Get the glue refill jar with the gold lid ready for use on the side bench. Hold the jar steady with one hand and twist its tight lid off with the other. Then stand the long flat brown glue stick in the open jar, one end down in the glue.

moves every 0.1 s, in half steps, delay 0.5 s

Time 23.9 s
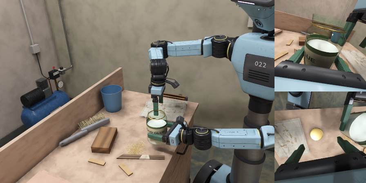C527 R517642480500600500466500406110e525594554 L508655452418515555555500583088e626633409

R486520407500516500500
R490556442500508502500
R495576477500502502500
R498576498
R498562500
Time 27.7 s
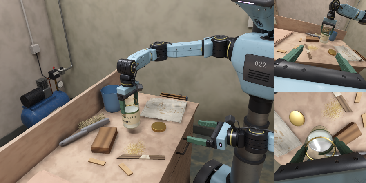C527 R480647487500600500439500421088e524595548 L547640425418516554555500583110e664620374

R495528509
R499522504
R500518500
R500508500
hold
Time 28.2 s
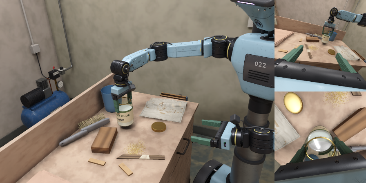C527 R473654497500600500439500421088e525598551 L548639424418516555555500583110e665620373

R502498500
hold
R500498500500500498500
hold
hold
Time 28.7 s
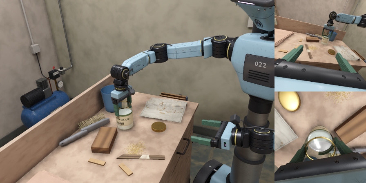C527 R473659497499600500439500421088e525599551 L548639424418516555555500583110e665620373

R502498500500500500522
hold
hold
hold
R500490500
R500466500
